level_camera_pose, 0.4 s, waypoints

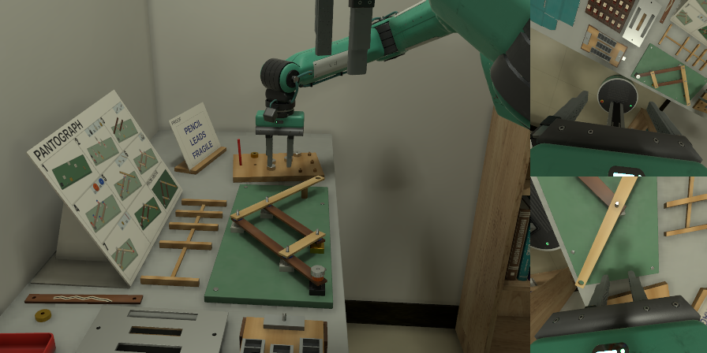R 33 480 1196, -1 100 0, -100 -1 9, 35. L 90 124 660, 0 100 0, -21 0 98, 110. Base. Camera 1361, 0 40 92, 100 0 0
R508620549499600500400499509035 L523531415500600500479500598110 B500500500

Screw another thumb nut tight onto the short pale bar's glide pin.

R503624587499600500400499508035
